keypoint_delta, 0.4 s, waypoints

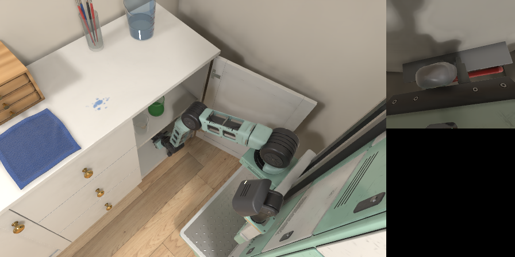R -74 1502 798, -56 64 53, -69 0 -72, 22. Camera 1621, 9 86 50, 99 -11 0

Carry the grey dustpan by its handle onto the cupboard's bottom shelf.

R499502499521498524480499480
